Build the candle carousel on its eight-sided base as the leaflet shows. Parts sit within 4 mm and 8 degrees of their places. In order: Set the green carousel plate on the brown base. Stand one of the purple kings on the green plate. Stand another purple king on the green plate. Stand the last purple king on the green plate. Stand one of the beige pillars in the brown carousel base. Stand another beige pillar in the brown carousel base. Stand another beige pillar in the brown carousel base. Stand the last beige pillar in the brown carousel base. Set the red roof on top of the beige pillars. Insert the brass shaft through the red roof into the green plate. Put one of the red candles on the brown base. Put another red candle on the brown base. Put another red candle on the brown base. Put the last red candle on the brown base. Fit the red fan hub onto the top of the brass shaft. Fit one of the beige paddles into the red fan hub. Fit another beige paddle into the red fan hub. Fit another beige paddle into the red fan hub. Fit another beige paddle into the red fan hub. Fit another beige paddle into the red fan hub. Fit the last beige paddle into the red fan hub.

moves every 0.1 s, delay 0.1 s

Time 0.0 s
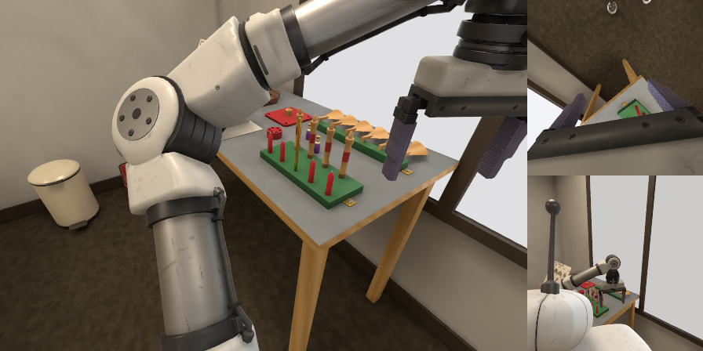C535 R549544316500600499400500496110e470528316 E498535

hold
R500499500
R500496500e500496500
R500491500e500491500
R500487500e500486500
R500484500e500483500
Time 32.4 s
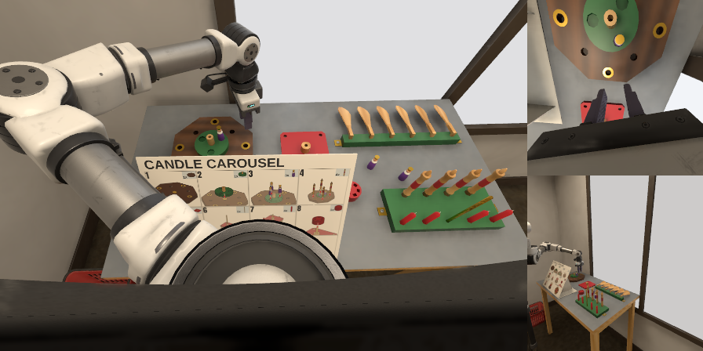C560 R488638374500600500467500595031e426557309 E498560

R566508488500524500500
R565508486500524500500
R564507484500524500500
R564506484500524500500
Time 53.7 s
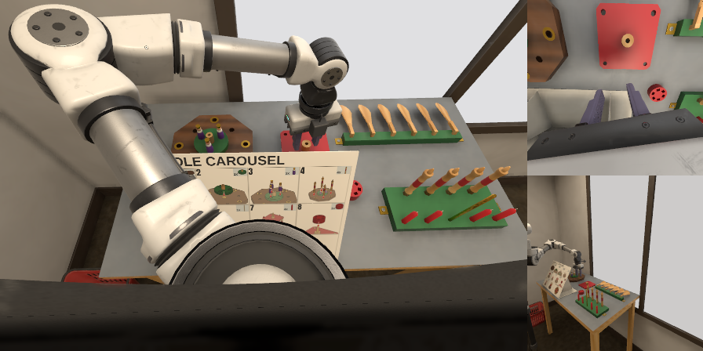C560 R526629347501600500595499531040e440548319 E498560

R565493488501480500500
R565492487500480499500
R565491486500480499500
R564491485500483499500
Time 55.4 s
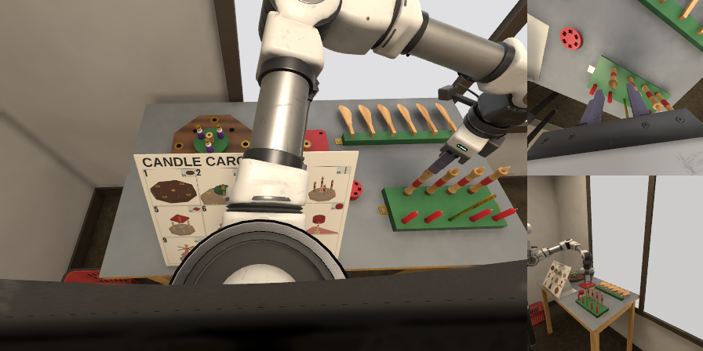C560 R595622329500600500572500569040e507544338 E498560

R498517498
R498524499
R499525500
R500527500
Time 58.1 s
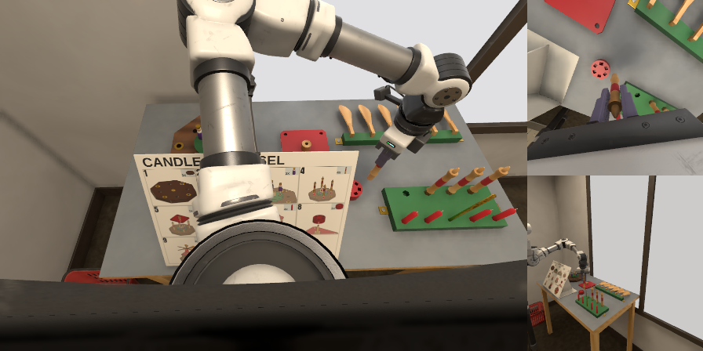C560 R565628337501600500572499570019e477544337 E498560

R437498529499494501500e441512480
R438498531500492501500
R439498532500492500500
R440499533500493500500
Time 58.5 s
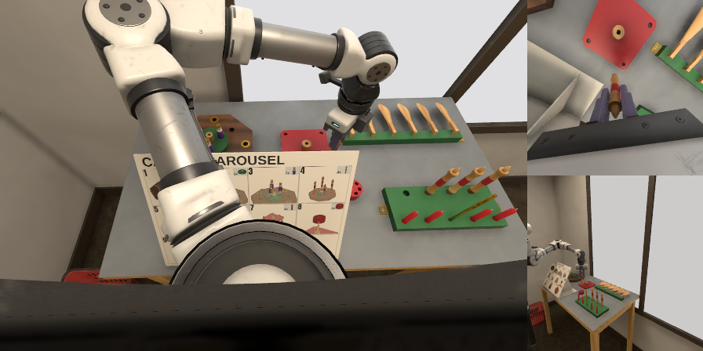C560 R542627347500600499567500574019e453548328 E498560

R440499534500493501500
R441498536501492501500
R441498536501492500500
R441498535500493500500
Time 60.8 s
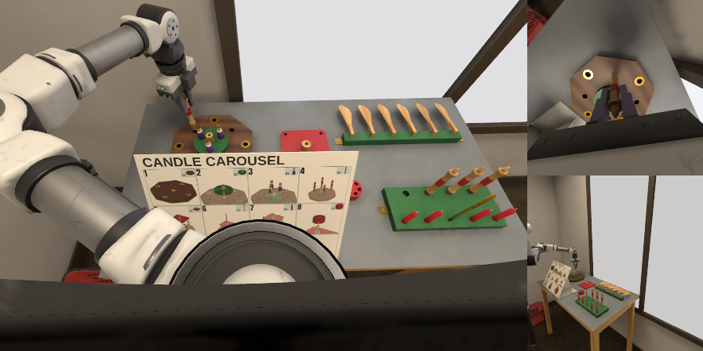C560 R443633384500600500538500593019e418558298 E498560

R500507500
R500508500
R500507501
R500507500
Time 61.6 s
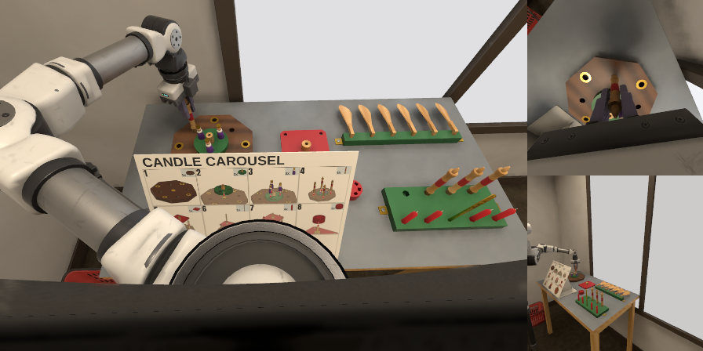C560 R443640384500600500538500593019e418561299 E498560

hold
hold
R500500500501500500514
hold
hold
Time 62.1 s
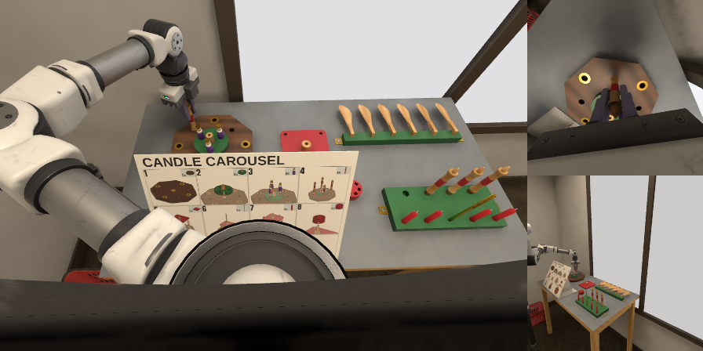C560 R443641384500600500538500593019e418562299 E498560

hold
hold
hold
hold
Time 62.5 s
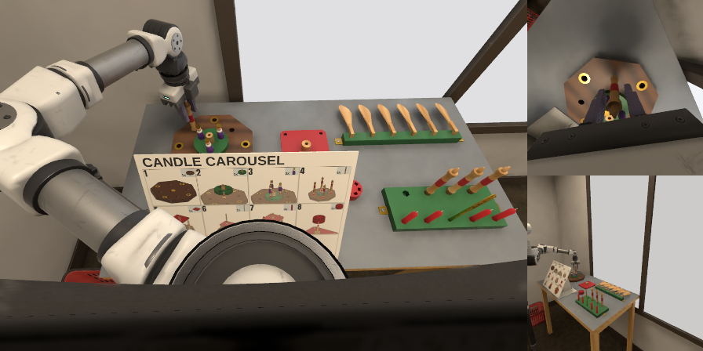C560 R443641384500600500538500593033e418562298 E498560

hold
R500490500
R501481500
R504477498
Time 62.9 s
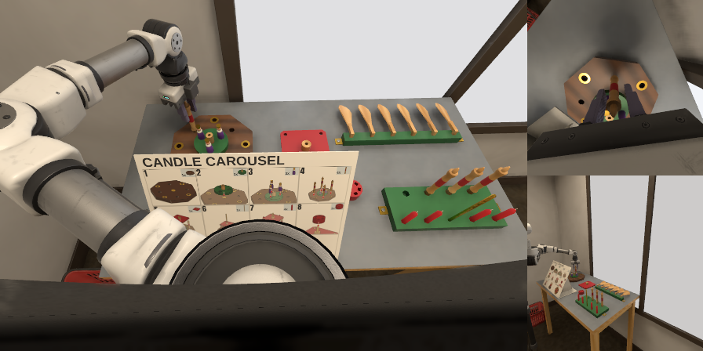C560 R443640384500600500538500593033e418561298 E498560

R509480496
R518486491
R529491486499501500500
R543494480499503500500
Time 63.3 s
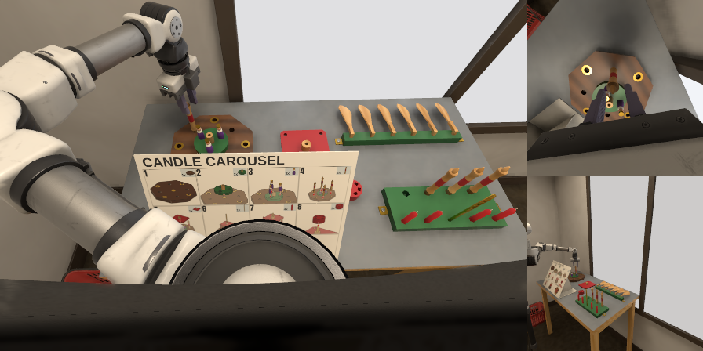C560 R447631382500600500538499593033e418556297 E498560

R554496477500504500507
R560499475500505500500
R563501476500505500500
R565502477499506500500
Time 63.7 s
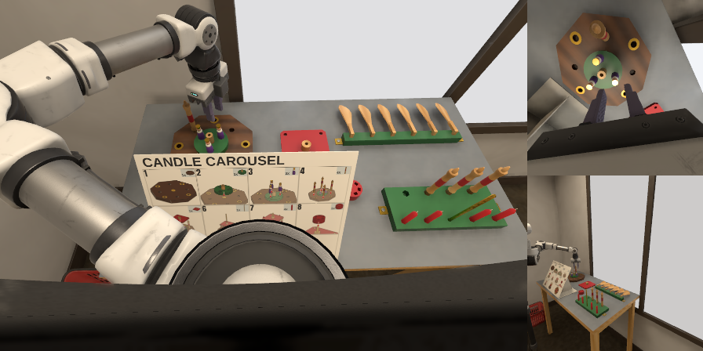C560 R464629374500600501542500591033e420552298 E498560

R565501480499506500500e517498524
R566501482500506499500e521501528
R566500483500506499500e526499531
R566499484500506500500e531499534
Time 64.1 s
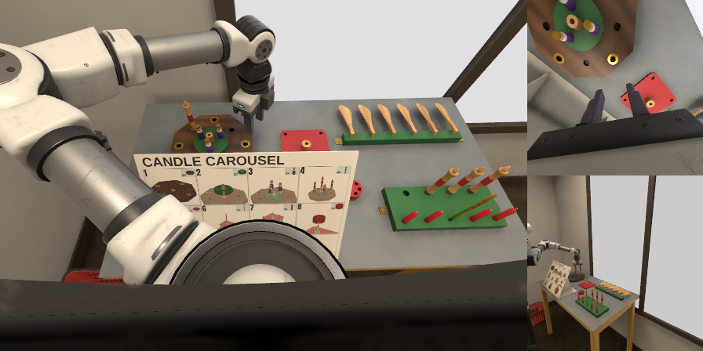C560 R491629365499600500549500587040e427550307 E498560

R566498485500505500500e536499535
R567498485500505499500
R566496485500506499500
R566495484500506499500
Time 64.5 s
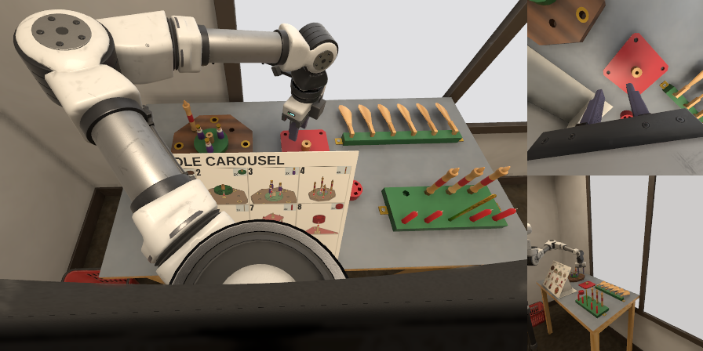C560 R522629357500600500557500582040e442549322 E498560

R566494483500506500500
R566493482500506500500
R565493482500506499500
R565493481500505499500
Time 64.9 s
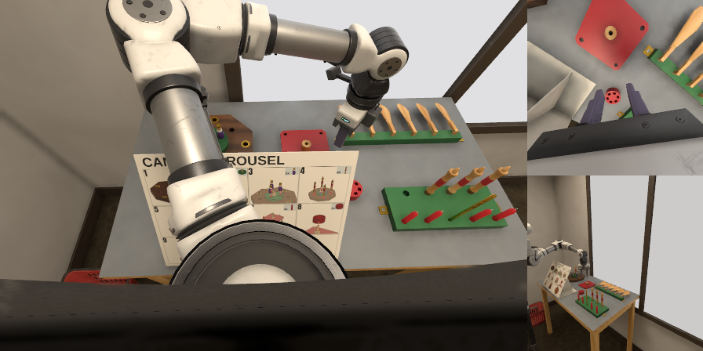C560 R550626350499600500564500577040e463548334 E498560

R565493480500505499500
R565493479500505499500
R564493478500505499500
R562493478500504500500e560507502
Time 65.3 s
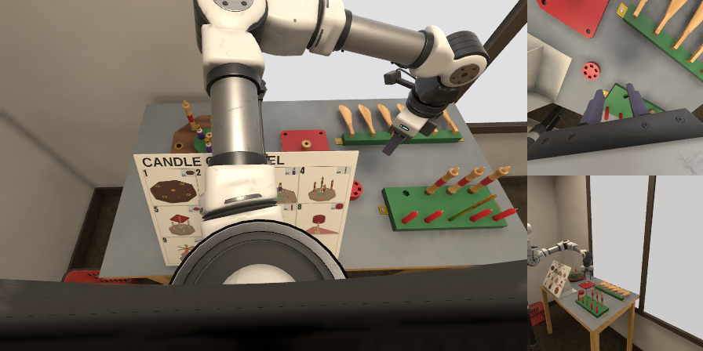C560 R577624341500600500570500572040e488548340 E498560

R559495478e556507498
R551497480
R541499483
R528501487
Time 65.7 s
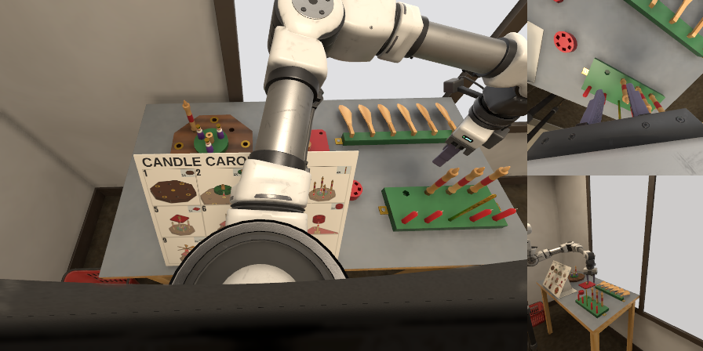C560 R601622332499600500572501569040e512550339 E498560

R517504491500500499500
R507503496
hold
R500500500
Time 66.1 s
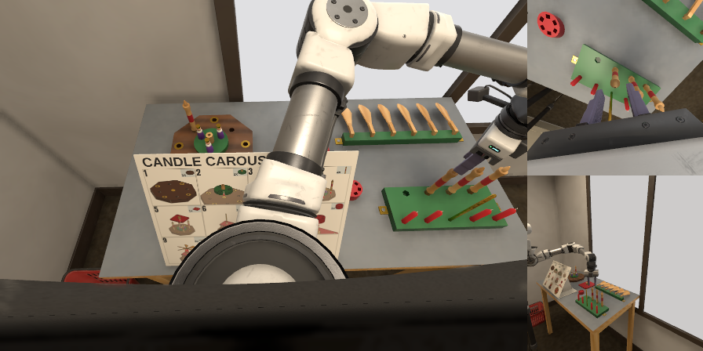C560 R609623328499600500572501569040e520551337 E498560

hold
hold
R499508501
R499516501
R499523501
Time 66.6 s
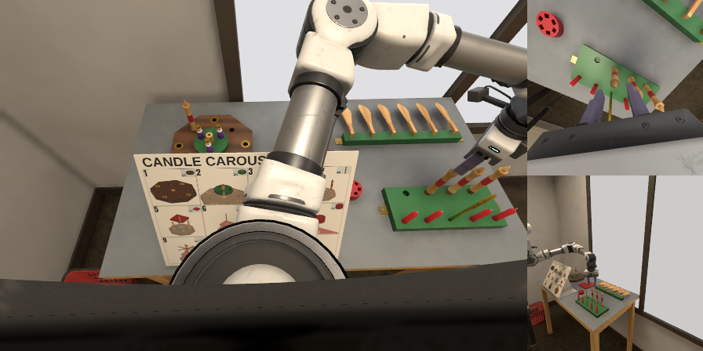C560 R609623328500600500572500569040e520552337 E498560

R500525501
R500526501
R500525500
R500521501
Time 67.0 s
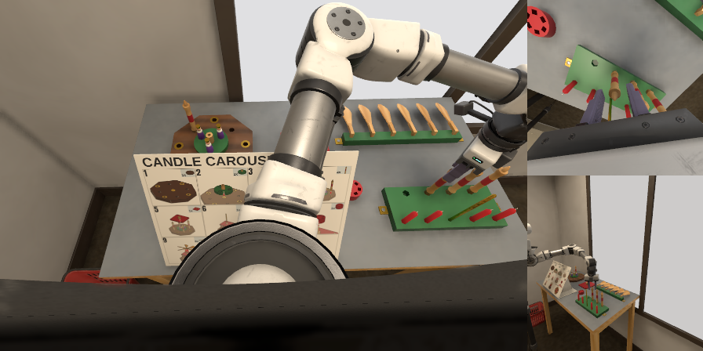C560 R609634328500600499572501569040e521557338 E498560

R500516500500500500460
R500509500
hold
hold
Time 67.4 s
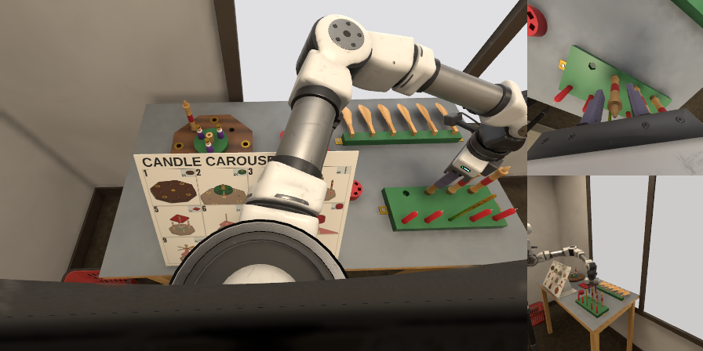C560 R609641328499600499572501569040e522560339 E498560

hold
hold
hold
hold
R500489500
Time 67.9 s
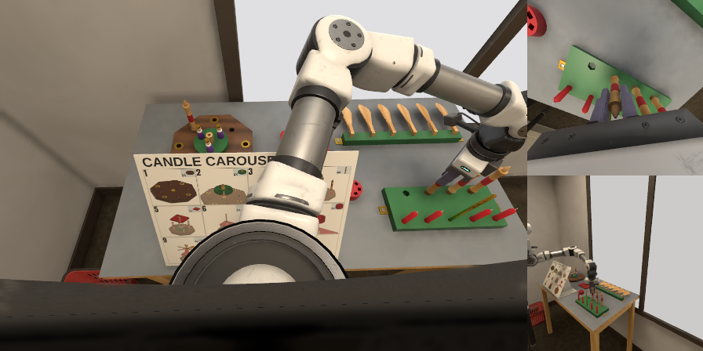C560 R609641328500600499572501569019e522560339 E498560

R499478500
R497476500
R492482502500500500500
R479487508
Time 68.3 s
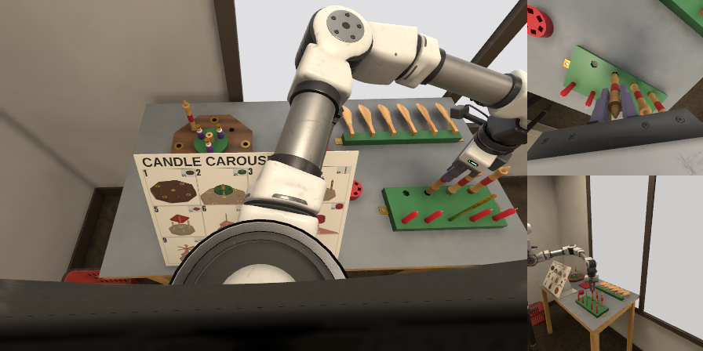C560 R609634329500600500572500569019e521557338 E498560

R465490512
R450493516
R442494519
R437497519
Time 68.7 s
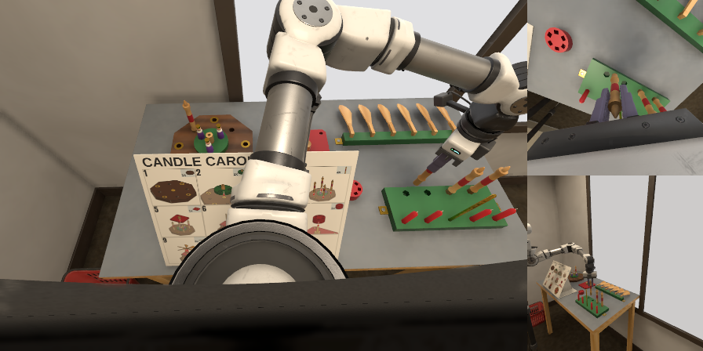C560 R595629333500600500572500569019e507552340 E498560

R436499518500500501500
R436500516e439496492
R436501515e439499488
R435503513
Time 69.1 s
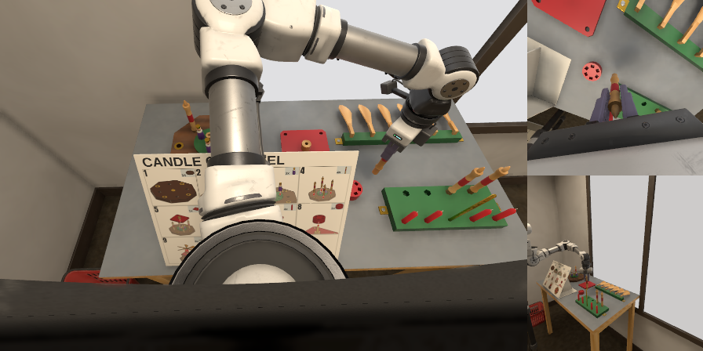C560 R569628341501600500572499569019e480549339 E498560

R434504512499500501500
R434504509
R435504507
R435505505500500501500
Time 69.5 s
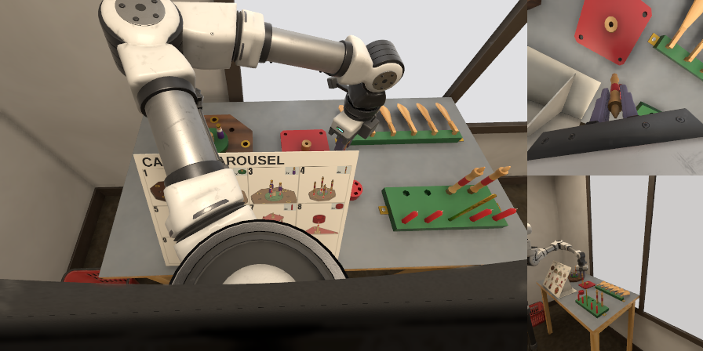C560 R545629345501600500572500569019e455549330 E498560

R434505503
R434504501
R434502500
R434500499e460501452
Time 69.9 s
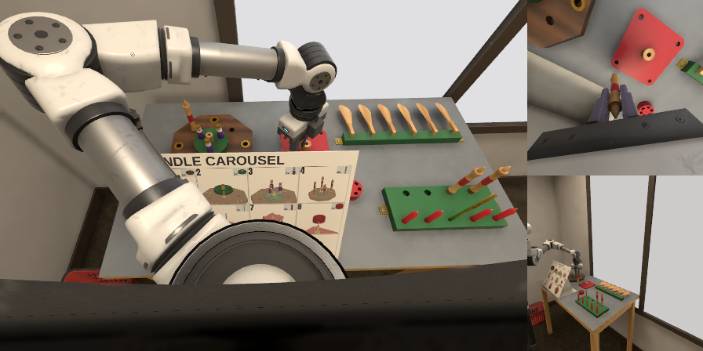C560 R515631347501600500572500569019e434548314 E498560

R434498498e465501450
R434496498e470500449
R435493499e476498450
R435491503e482498455
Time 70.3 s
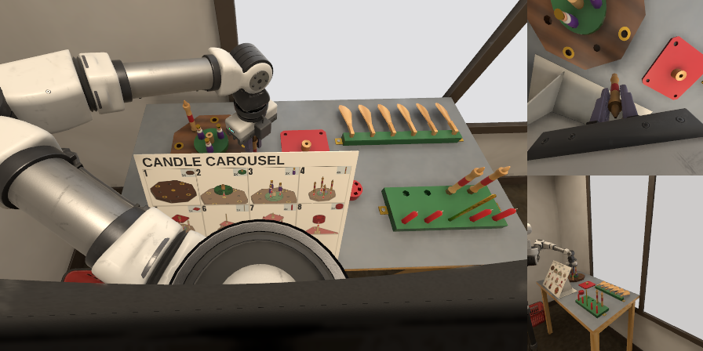C560 R487631347501600500572499569019e418548293 E498560

R436491506e486500460
R438493509499500501500e490503470
R442497512
R453506513
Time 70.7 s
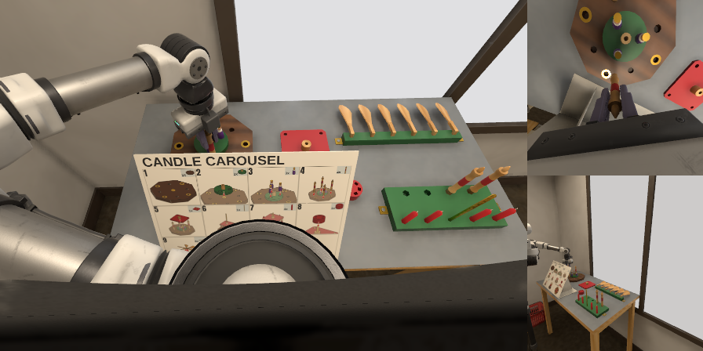C560 R460627349500600500572500569019e411548275 E498560

R465514512
R479516509
R489514505
R496508502
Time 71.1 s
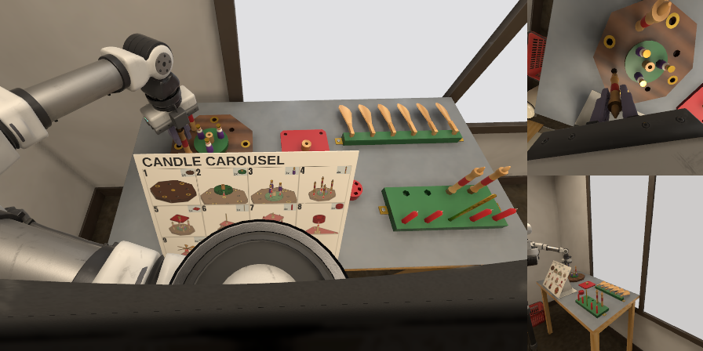C560 R445632354500600499572500569019e410552273 E498560

R499503501
hold
hold
hold
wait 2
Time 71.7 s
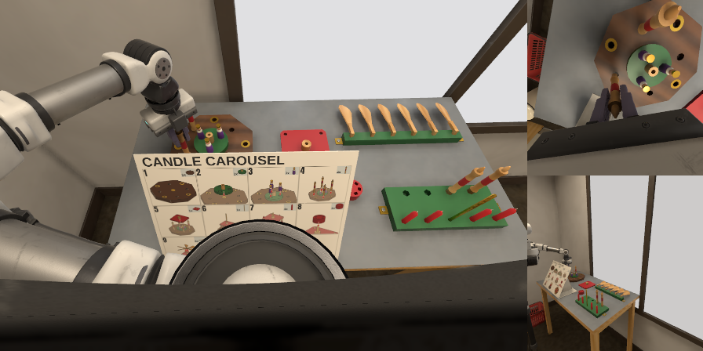C560 R444634355500600500572500569019e410553274 E498560

R500502500501500499500
R501505500502500498500
R500508500
R500509500
R500511500
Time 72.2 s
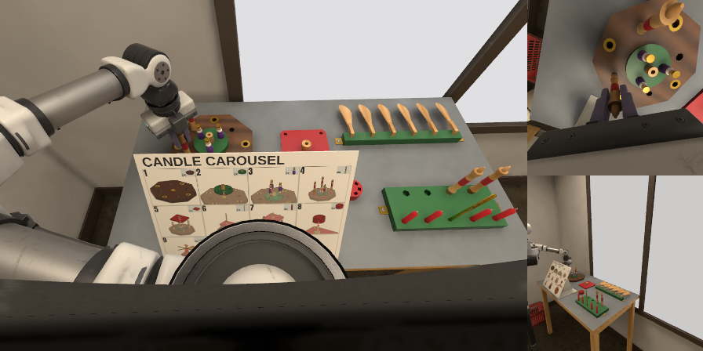C560 R444635355501600501572498569019e409555273 E498560

R500512500
R500508500
hold
hold
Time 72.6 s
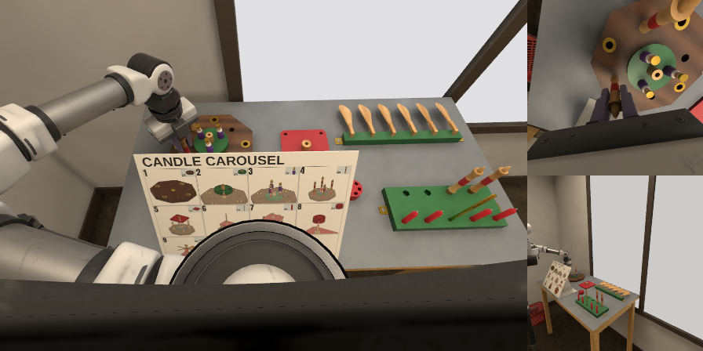C560 R444640355502600501572498569019e409557273 E498560

R500500500500500500514
hold
hold
hold
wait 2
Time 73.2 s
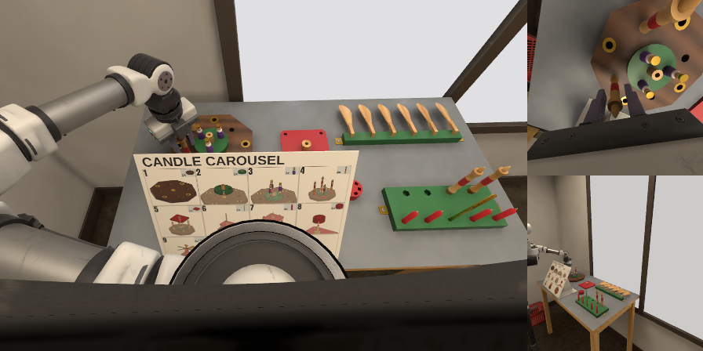C560 R444640355502600501572498569033e409557273 E498560

hold
hold
hold
hold
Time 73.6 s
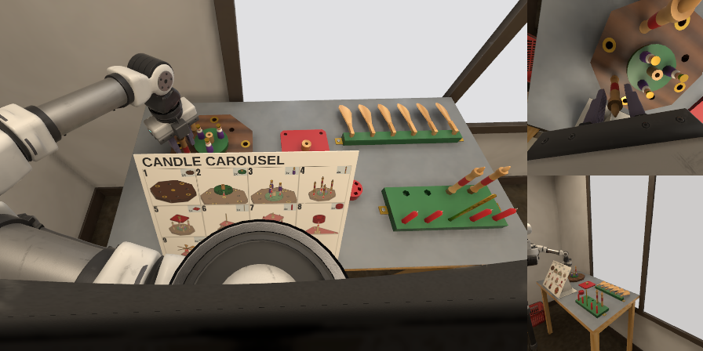C560 R444640355502600501572498569033e409557273 E498560

hold
hold
hold
hold
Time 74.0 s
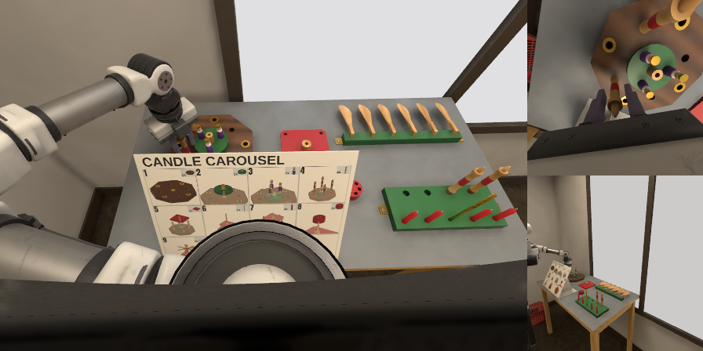C560 R444640355502600501572498569033e409557273 E498560

hold
hold
hold
hold
hold
